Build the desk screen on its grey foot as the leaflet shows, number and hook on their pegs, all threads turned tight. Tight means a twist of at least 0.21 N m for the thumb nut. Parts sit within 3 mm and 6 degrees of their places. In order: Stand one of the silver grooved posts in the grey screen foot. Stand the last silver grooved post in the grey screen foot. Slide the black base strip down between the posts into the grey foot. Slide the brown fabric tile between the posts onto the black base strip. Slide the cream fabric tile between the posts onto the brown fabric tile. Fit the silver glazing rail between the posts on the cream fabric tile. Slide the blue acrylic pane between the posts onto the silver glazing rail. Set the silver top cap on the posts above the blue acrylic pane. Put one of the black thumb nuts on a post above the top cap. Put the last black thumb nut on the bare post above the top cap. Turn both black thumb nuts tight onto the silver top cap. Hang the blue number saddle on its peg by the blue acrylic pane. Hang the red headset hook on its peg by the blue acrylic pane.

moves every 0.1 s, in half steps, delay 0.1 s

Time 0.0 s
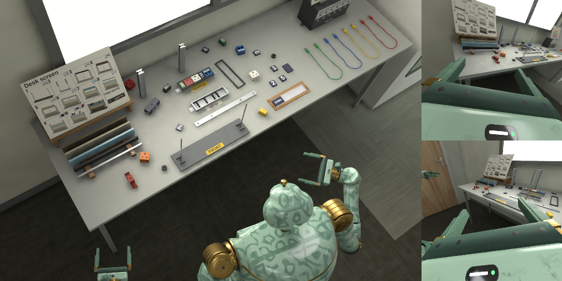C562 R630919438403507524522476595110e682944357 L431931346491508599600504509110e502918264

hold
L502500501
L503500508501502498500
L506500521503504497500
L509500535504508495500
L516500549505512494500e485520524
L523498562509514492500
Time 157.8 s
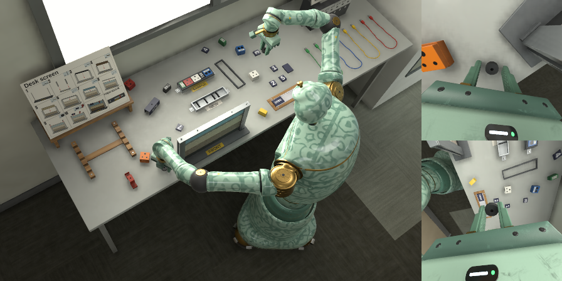C562 R588878564500600500445500583026e656841576 L475972453500600500589500455046e516884402

hold
hold
L501498498500498500460
L501498498500498500460
L500500500500500500460
L502500501500502500490
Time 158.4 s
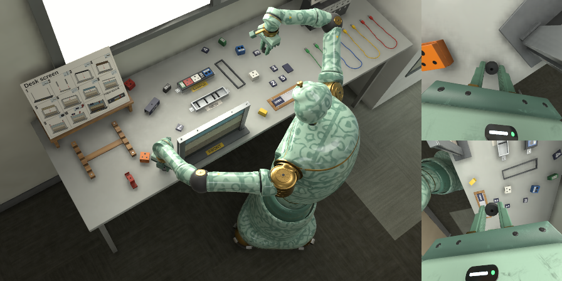C562 R588878564500600500445500583026e657840576 L475971453500600500590500456026e516884402

R501500498 L502496501500500500490
R496510483e498496499 L501480498502500501490
R491520465 L500458497502498501500
R486532443 L502432491500492500500
R481544428 L503412484500482497500
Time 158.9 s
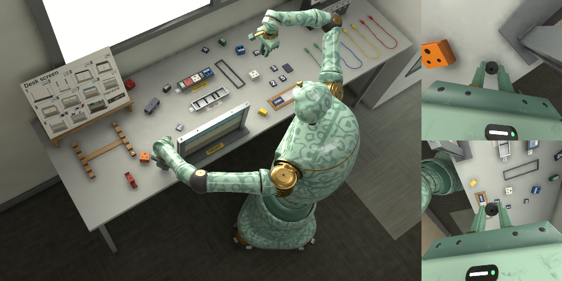C562 R587881560500600500445500583026e654840576 L475966453499600500590501457026e515879399

R479552418 L504400477500474497500
R476552412 L505398473500470500500
R477554411 L507396471500468500500
R477554411 L507394471498468499500
R477552414 L507394474500468497500
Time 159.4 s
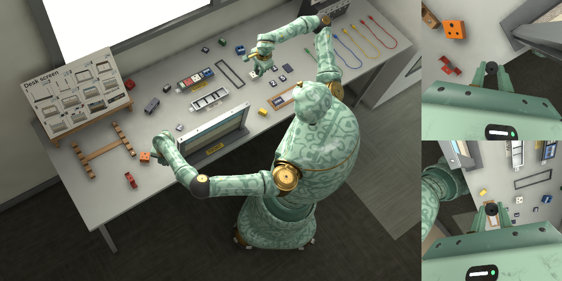C562 R580895539501600501445500584026e639843575 L476940446499600501598501480026e516864387

R476550418 L508396475500468497500
R481542430 L513400479498466499500
R487532448 L520404489498464499500
R492516472e478500492 L535420509498464499500e510452495
R498506490499498502500 L547434528498464499500e509462505
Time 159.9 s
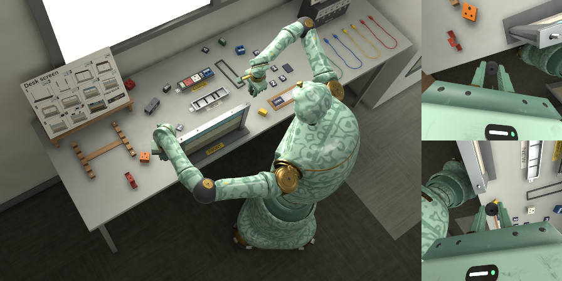C562 R575906521501600500445500584026e625846572 L479915442499600501599500510026e520852381

L557456544498464499500e503474518
R503498500 L561474555498466499500
R501498498 L555488553500474500500
L544496544501482498500
L526498525501490498500
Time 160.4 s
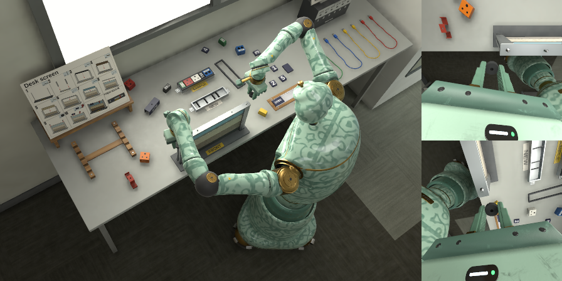C562 R575906521500600500445500583026e625845572 L493906454499600500593501537026e520848387

hold
hold
L500500500
hold
hold
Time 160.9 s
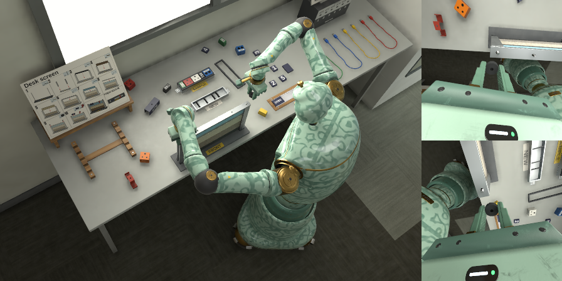C562 R575906521500600500445500583026e625845572 L495907456500600500592500540026e519848388

hold
R490502484 L499504520
R481506470 L497510537
R473510464 L495514536
R475510465 L497514521
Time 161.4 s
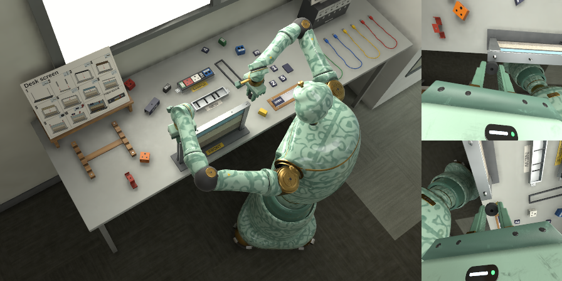C562 R572907517501600500445500583026e619845569 L495908461500600500592500540026e518849393

R485510474 L501516508
R495512488 L502516501
R500514500
R502514501 L500502500
R502514501
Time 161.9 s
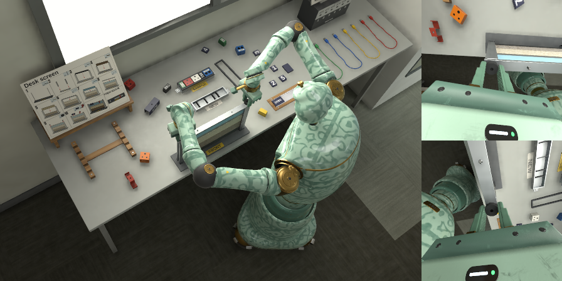C562 R569909513500600500445500583026e616846567 L495911463500600500592500540026e518850394

R502514501500500500500
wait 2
R502508501
R502502501
R503500503
R505500504
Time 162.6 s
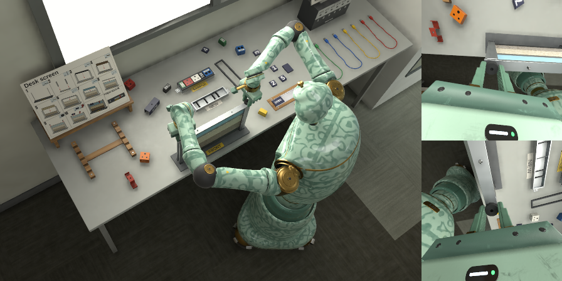C562 R570909513500600500445500583026e616846567 L495911463500600500592500540026e518850394

R502502504
R497500503
R494500500
R493500499
R495500496
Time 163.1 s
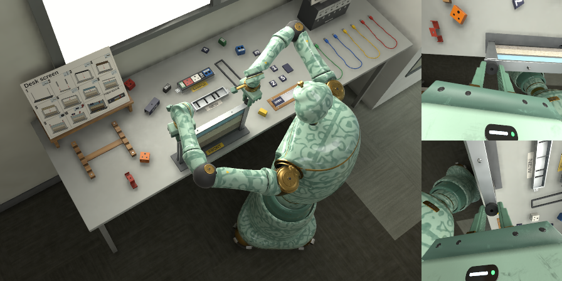C562 R570910513501600500445501583026e616846567 L495911463500600500592500540026e518850394

R497500495
R500498494
R502498494
R504498495
R504500498
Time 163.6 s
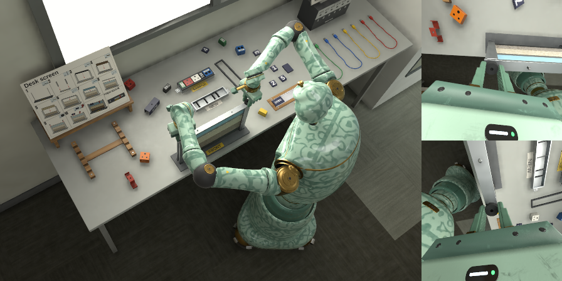C562 R570910513500600500445499583026e616846567 L495911463500600500592500540026e518850394

R503500503
R502500504
R499504502
R497508497
hold
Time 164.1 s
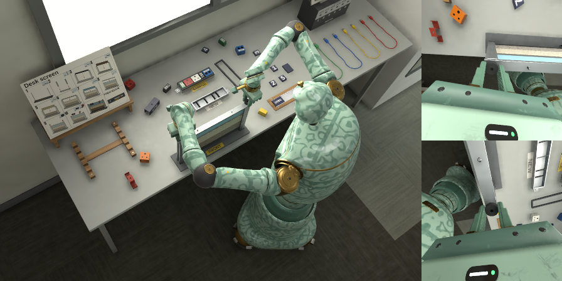C562 R570911513500600500445500583026e616847568 L495911463500600500592500540026e518850394

hold
R498498499
hold
R498498499500508500500 L500502500500506500500
R498498499500544500500 L500502500500540500500
R498498499502582501500 L500502500502576501500
R498500499502602501500 L500502500502596501500
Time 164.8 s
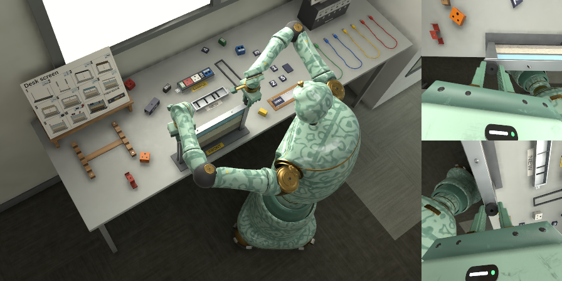C562 R570911513500600500463500593026e615848568 L495911463500600500597500523026e518850394

R498500499502608501500 L500502500500602500500
R498500499502610501500 L499502502500604500500
R500500500502610501500 L499502502502602501500
R500500500502608501500 L499502502502600501500
R500500500502610501500 L500502500502602501500
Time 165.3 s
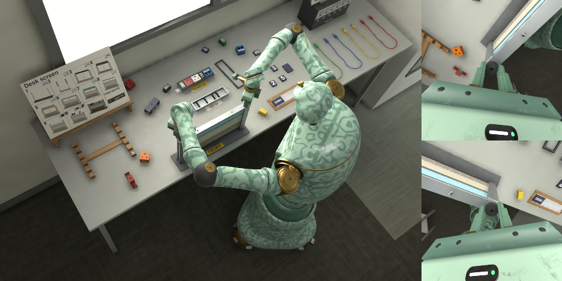C562 R570911513500600500555500584026e615853569 L495911463500600500578500438026e519848395

R500500500500608500500 L502502501502602501500
R500500500500610500500 L502502501502602501500
R500500500500608500500e497510500 L500500503502602501500
R500498500500608500500 L502498501502604501500
R500498500500608500500 L502496501502602501500
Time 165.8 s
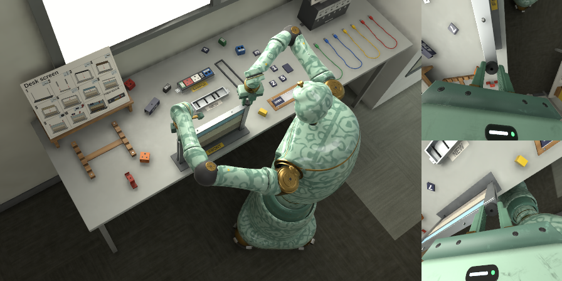C562 R570911513500600500600500501026e614857570 L495911463500600500500500400026e519847395

R500496500500608500500 L502496501502596501500
R501494498500608500500 L502496501502560501500
R501494498500600500500 L502496501502522501500
R501492498500566500500 L502496501503504500500
hold
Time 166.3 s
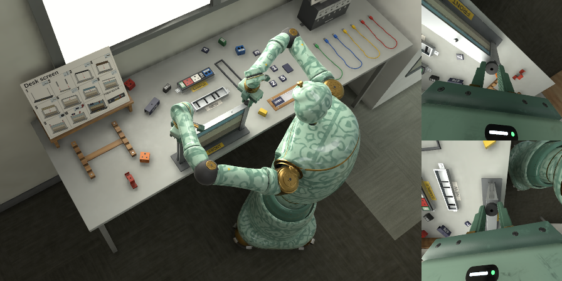C562 R570911513500600500561500421026e614862570 L495911463500600499448500415026e519846395

hold
hold
R501498498 L501498498500500500500
hold
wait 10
R501496498500454500512 L500496500502452501512
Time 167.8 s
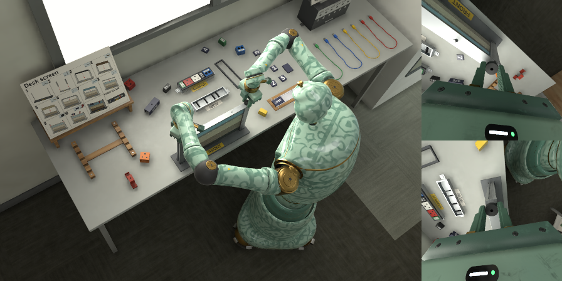C562 R570911513500600500558500418026e614862570 L495911463500600500447500415026e519846395

R501494498500408500500 L500496500502406501500
R500494500500386500500 L501496498500384500500
R500498500500384500500 L503498500500386497500
R500498500500384500500 L502500501501384498500
R501498498500384500500 L500500500500384500500
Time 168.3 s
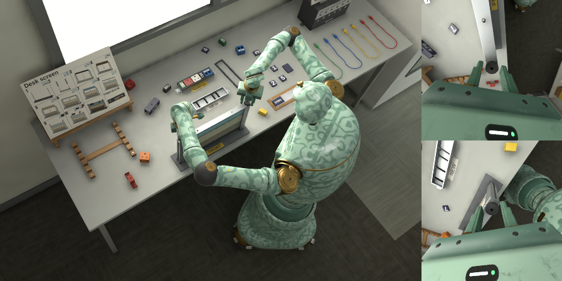C562 R570911513500600500600500499038e614856569 L495911463500600500538500408038e519848395

R501498498500384500500 L501500498500384500500
R502500501500384500500 L501498498500384500500
R502500501500386500500 L501500498500384500500
R500498500500386500500 L500500500500384500500
R501498498500384500500 L501500498498384499500
